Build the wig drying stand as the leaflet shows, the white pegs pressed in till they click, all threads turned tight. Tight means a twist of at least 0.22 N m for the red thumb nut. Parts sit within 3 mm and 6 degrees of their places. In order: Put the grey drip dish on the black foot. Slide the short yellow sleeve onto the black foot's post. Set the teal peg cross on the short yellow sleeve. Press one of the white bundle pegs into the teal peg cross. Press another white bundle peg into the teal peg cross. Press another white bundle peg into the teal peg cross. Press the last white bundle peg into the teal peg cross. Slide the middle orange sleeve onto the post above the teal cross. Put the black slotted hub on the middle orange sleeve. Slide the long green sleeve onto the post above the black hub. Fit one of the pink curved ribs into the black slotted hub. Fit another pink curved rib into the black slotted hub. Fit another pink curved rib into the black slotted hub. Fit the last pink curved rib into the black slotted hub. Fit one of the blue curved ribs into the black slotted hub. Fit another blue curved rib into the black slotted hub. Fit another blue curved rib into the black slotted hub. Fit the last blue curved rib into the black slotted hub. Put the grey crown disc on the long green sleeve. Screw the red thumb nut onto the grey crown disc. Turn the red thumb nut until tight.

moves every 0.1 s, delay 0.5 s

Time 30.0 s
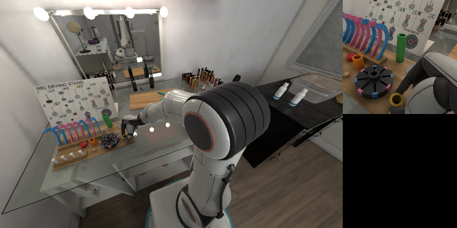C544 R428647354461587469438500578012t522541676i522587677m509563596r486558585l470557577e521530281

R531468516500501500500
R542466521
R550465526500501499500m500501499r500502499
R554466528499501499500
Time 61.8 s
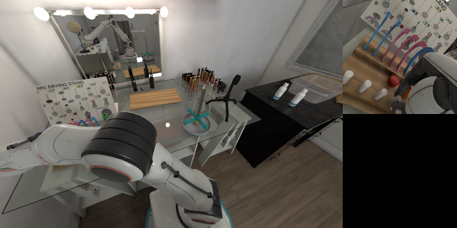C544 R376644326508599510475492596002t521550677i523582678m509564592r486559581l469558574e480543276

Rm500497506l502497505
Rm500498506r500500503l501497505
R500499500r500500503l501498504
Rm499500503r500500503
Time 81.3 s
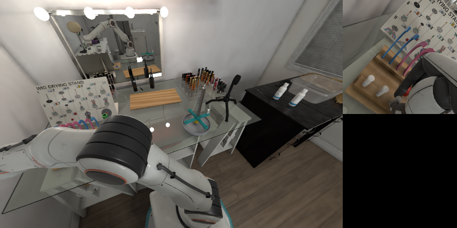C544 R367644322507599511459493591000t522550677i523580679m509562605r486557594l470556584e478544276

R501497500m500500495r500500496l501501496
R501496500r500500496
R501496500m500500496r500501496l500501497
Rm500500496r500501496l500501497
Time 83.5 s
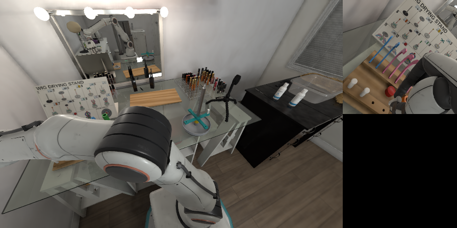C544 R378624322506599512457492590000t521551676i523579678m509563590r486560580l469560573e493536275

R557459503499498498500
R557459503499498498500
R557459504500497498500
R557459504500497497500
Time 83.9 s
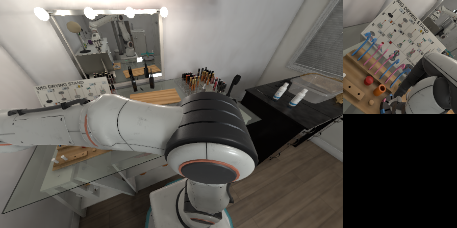C544 R401606324504599512452491587000t521551676i523579678m509563590r486560580l469560573e520529271

R553459505497499493500
R549459507494501488500
R549459509492501487500
R550460510490500488500
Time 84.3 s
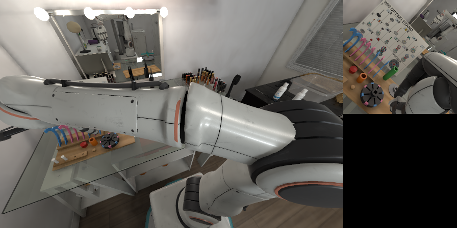C544 R425588326504599512448491585000t521551676i523579678m509563590r486560580l469560573e545531265

R552467512489498490500
R551476514488496492500
R548484515489496496500
R543491515490495499500
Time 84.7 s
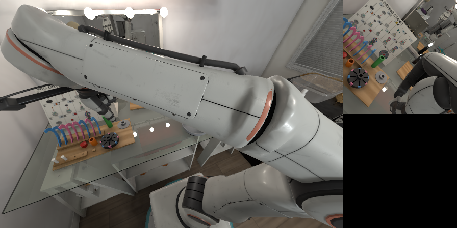C544 R448570328515599505447504585000t521551676i523579678m509563590r486560580l469560573e552533259

R540496514491495500500
R539498514492495501500
R539499513494495504500
R538499511496495506500
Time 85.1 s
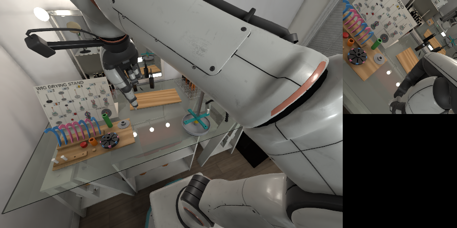C544 R470558333524597490444522580000t521551676i523579678m509563590r486560580l469560573e546533252

R537499510496495506500
R536500509497495506500
R538501508500496507500
R540501507502497507500
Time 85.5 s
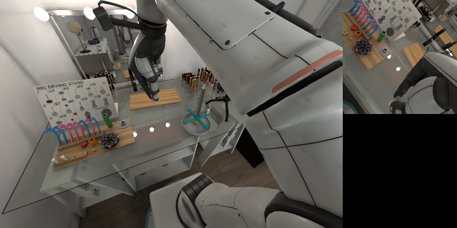C544 R487557338520596480436528572000t521551676i523579678m509563590r486560580l469560573e538533246

R541501506503497507500
R543501506504497506500
R545502505506499505500
R549503504508500504500
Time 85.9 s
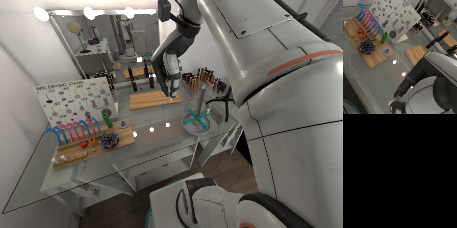C544 R503557342510597479428522566000t521551676i523579678m509563590r486560580l469560573e528533244

R553504503511501502500
R557504504513502498500
R556510506513503496500
R547518509510504494500
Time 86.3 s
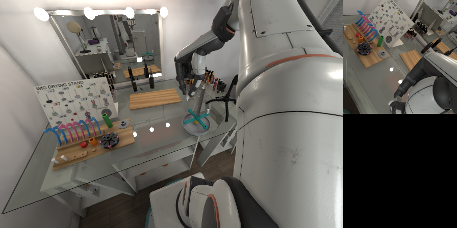C544 R521557345498599487424507565000t521551676i523579678m509563590r486560580l469560573e519532246

R534531512506503494500
R519544515
R508556518500499498500
R501563519
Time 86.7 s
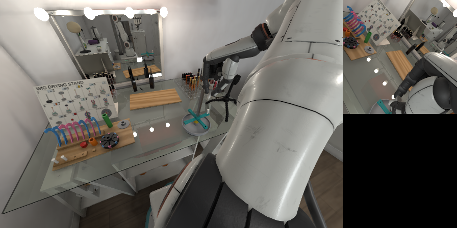C544 R545559348496600507426492567000t521551676i523579678m509563590r486560580l469560573e511532252

R497566518
R495565518501500499500
R495562516
R496554512
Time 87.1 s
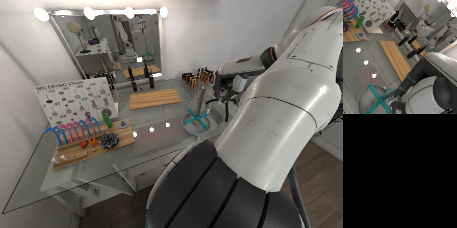C544 R556577354501599513427492568000t521551676i523579678m509563590r486560580l469560573e511532254

R497544508
R497533505
R498522502
R499514501
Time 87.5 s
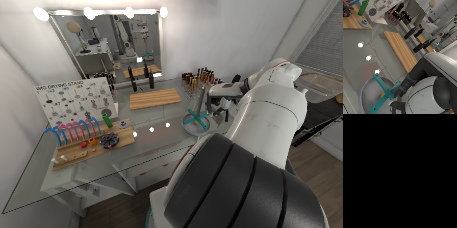C544 R554606362501599512427492568000t521551676i523579678m509563590r486560580l469560573e516531256

R499507500
hold
R499500500
hold
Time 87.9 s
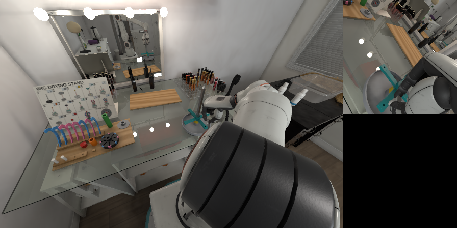C544 R554621364501599513427492568000t521551676i523579678m509563590r486560580l469560573e519530259

hold
hold
hold
hold
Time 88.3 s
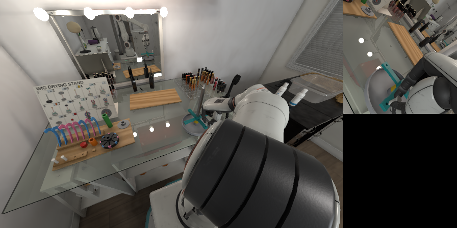C544 R553623364502599513427492568000t521551676i523579678m509563590r486560580l469560573e519530260

R499500499
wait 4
R499501500499500500500
hold
R500501500498500501500
R500501500
R500502500
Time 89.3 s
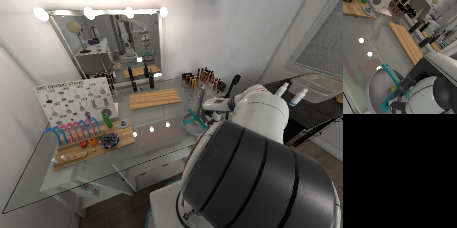C544 R553623364502599513427492568000t521551676i523579678m509563590r486560580l469560573e519530259

R500502500
R500502500
Rt502514496i502488496m500501499r500501499l500500499
hold
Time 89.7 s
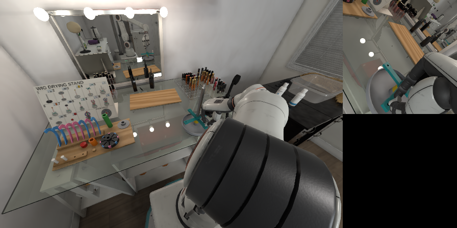C544 R553624364501599511427493568000t521551676i523579678m509563590r486560580l469560573e520530260

hold
R500501500
R500503500
R500504500
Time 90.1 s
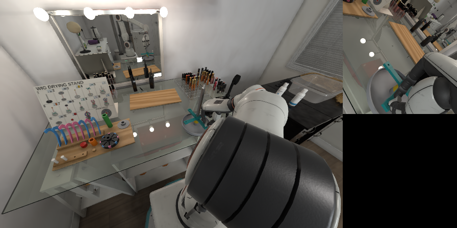C544 R553624364501599511427493568000t521551676i523579678m509564589r486561580l469560573e520530261

R499503500
R499503500
hold
hold
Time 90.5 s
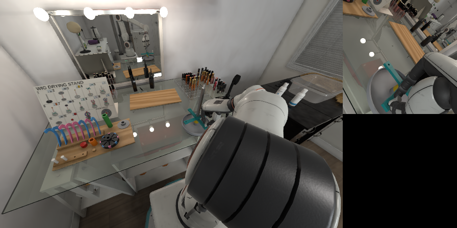C544 R553625364501599511427493568000t522551676i523579678m509565589r486561579l468560572e520530261

R500503499t503517494i503484494m500499501l501500501
R501505499t504529489i505472489m500499502r500499501l501499502
R501507499t505538483i507463482l501499501
R501510499t505538483i507462481m499500500r499500500l501500500
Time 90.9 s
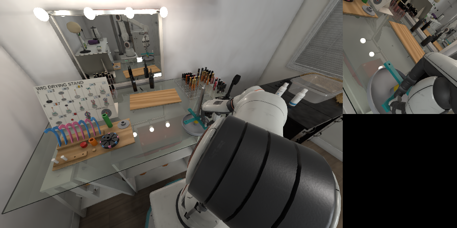C544 R553626364501599511427493568000t522552676i523579678m509565589r486561579l468560572e520529261

R500513499m500500499
R500514499
R500512500t505536484i508461481m500500499r500501499
hold
R500509500
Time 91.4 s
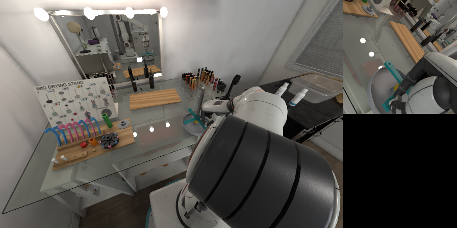C544 R553626364501599511427493568000t521553676i523579679m509564591r486560581l469559573e520529261

R500506499
R500503499
R500501500
R500501500
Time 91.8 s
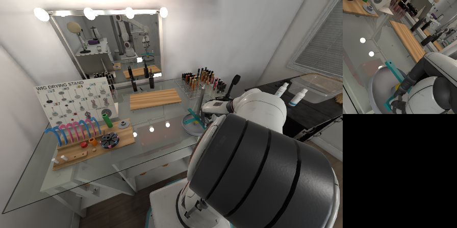C544 R553628364501599512427493568000t521553676i523579678m509564590r485561580l469559573e521529262

hold
hold
Rt502519493i504480492
Rt500499500i500499500l500500501
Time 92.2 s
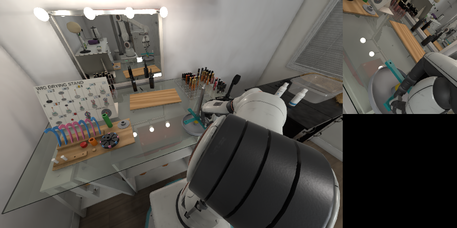C544 R553627364501599511427493568000t521553676i523579678m509564589r486561580l469559572e520529261

Ri500501500l500500501
Rt500499500i499501500l501500500
Rt500499500i500502500l501500500
Rt500498500i499502500
Rt500493500i499508499m500498504r500497504l501498503
Ri499508499m500497506r500498504l500498504
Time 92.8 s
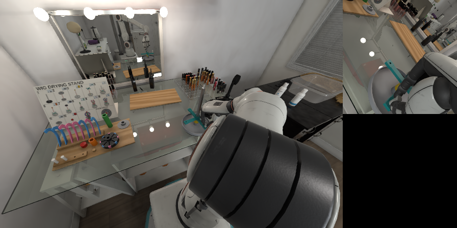C544 R553627364501599511427493568000t521551676i523580679m509564589r486561580l469559573e520529261

Rt500497500i499505499m500499510r500497509l501497508
Ri500501500m500500506r500499506
R500498500m500500503l501500504
R500495500m500500503r500500503l501500502
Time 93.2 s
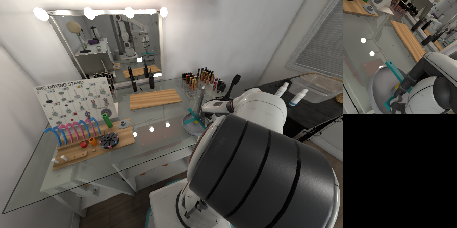C544 R553628364501599511427493568004t521548676i522583678m509563590r486561581l469559573e520529261

R500489500r500500503l500500503
R500483499m500500503r500500503
R500475499t500503500i500496500m499501505r500499503l501500502
R500465500t501508498i501492498m499501503r500499501l501500500
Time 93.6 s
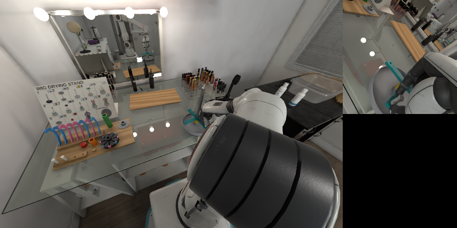C544 R553627364501599511427493568009t521545676i522589678m509562599r486558589l469556581e520529261

R500455500t501500500i500499500m500501503r500499501l501500501
R500447500t500502499i500497499
R499442499499501500500t501514496i502486495m500500497r500500497l500500498
R497440499t500498501i500501501m499500500r500500501l501500500
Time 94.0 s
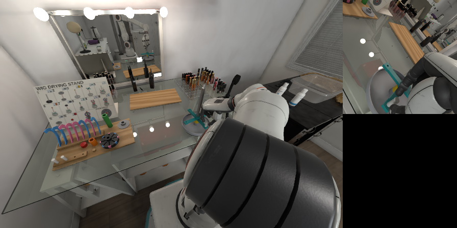C544 R553620364501599511427493568008t521545676i522588678m509561603r486558592l469556584e519530259

R490448498500502500500t501508498i501492498m500500498r500500499l500500498
R480462495500503500500t499492503i498509503m500500502r500500502l500500501
R468480494497502501500t500505499i500496499m500500499r500500499l500500499
R457498495492500504500t499494502i498508502m500500502r500500501l500500501
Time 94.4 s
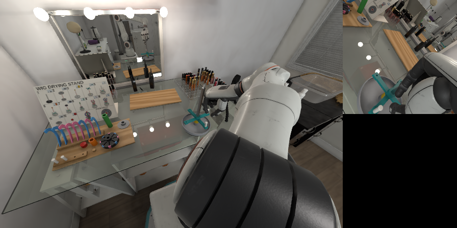C544 R553597364501599511427493569000t522552675i523580676m509562605r486557593l470556584e516531256

R449510496488500504500i499505501
R443516496486500503500
R442517496487501500500
R445517496489503497500
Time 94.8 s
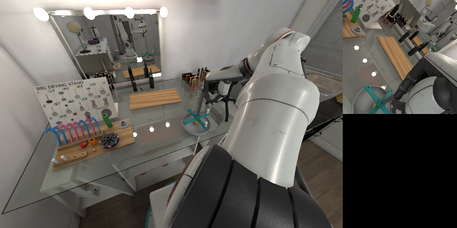C544 R545580362502600509430494571000t521552675i523580677m509562604r486557593l470556584e514532250

R447515495491504495500
R451514494495505494500
R455513494498506492500
R456512493499507492500
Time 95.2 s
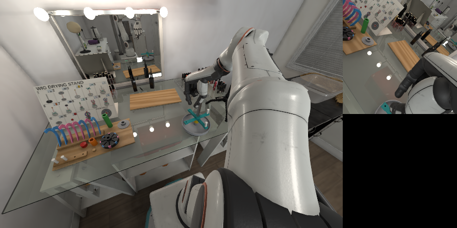C544 R521586359500599489430508571003t521549676i522584678m509562606r486557593l469556584e521532246

R458511492502507492500
R459511490505508493500
R460511489507508493500
R460512488508508494500
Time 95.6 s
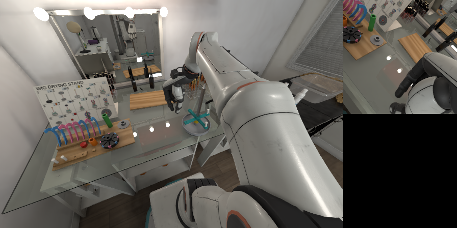C544 R499593355511597478438524575003t521549676i522584678m509562606r486557593l469556584e530532245

R458513486510507497500
R457513483512507499500
R455515481513507503500
R451517480514505508500
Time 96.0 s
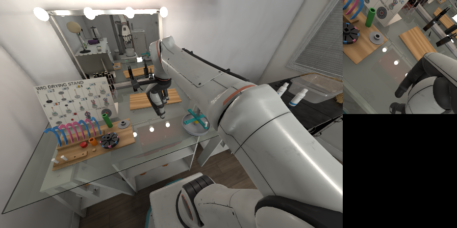C544 R482597351521596481451527583003t521549676i522584678m509562606r486557593l469556584e540532248

R448519479512503512500
R448519479509502514500
R446519481505503511500
R442519484502505506500
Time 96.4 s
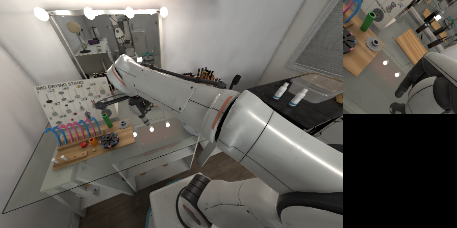C544 R463604345524597496461513591003t521549676i522584678m509562606r486557593l469556584e547532254

R440519486500506502500
R440519487499507501500
R439519487499507501500
R440519487499506501500
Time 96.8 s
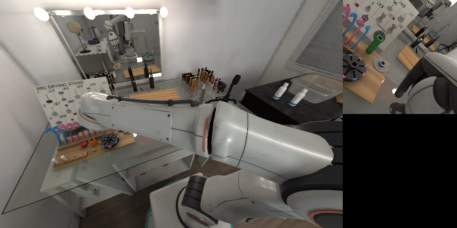C544 R438612336509599511465493593003t521549676i522584678m509562606r486557593l469556584e545531263

R441518486499506502500
R440518486500507502500
R442518487500507501500
R443518488500506501500
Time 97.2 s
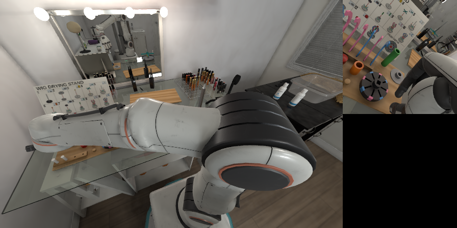C544 R412620330509599510475492597003t521549676i522584678m509562606r486557593l469556584e517529272

R446516489500505501500
R452515489499505501500
R461512491499504501500
R474507495500503501500
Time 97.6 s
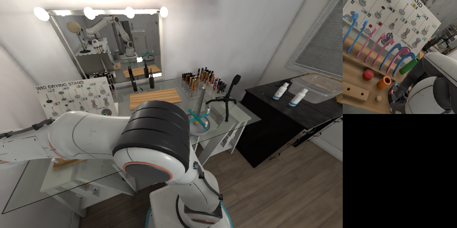C544 R385629323510599509486492599003t521549676i522584678m509562606r486557593l469556584e488538274

R486503498
R495501499
hold
hold
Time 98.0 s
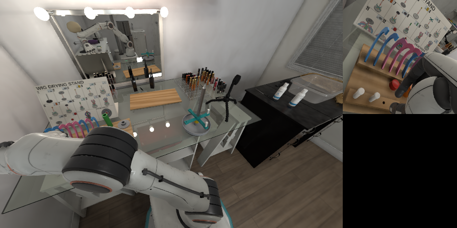C544 R364636318511599509494492599003t521549676i522584678m509562606r486557593l469556584e466554274

hold
hold
hold
R502498501
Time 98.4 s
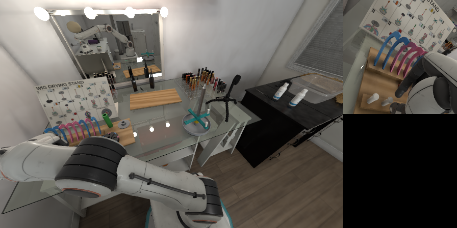C544 R360637317511599509495492600003t521549676i522584678m509562606r486557593l469556584e462558273

hold
hold
hold
R500500500t500496500i499504500
R499501500
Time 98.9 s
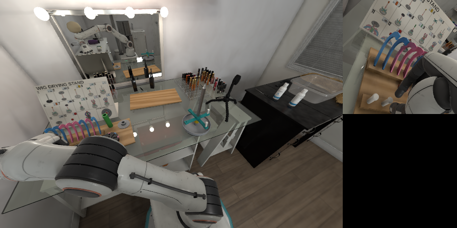C544 R360637318511599509495492600003t521549676i522584678m509562606r486557593l469556584e463557274

R498503500
R498505500500500501500
R498508500
R498509501
R499509501
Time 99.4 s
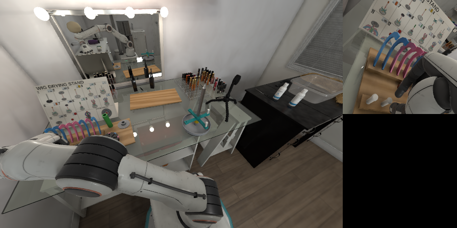C544 R360637318511599508495492600006t521547676i522586678m509562606r486557593l469556584e462558274

R500508500
R501505499
R501503500
hold
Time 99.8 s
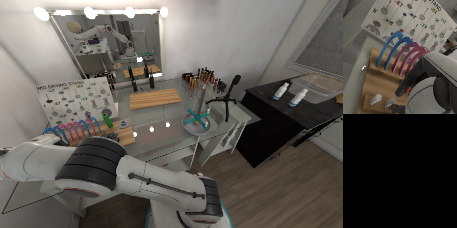C544 R358640318510599508495492600009t521545676i522587678m509562606r486557593l469556584e461559274

hold
Rt500502500i500499500
Rt500505500i500497500
hold
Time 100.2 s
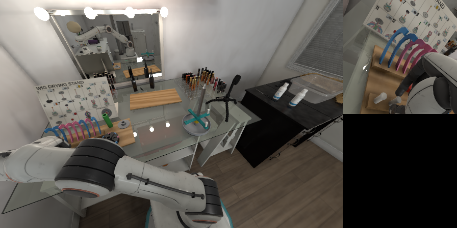C544 R358644318510599508495492600009t521545676i522587678m509562606r486557593l469556584e460560274

Rt500504500i500497500
Rt500503500i500497500
Rt500503500i500497500
Rt500503500i500496500
Rt500499500i500501500
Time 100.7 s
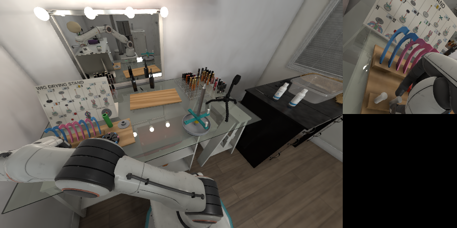C544 R358644318510599508495492600004t521549676i522585678m509562606r486557593l469556584e460560274

Rt501503499i501497499m500500498r500500499l501500499
Rt501506498i501495498m500499495r500500496l501501496
hold
R501498499m500500495r500500496l501501496
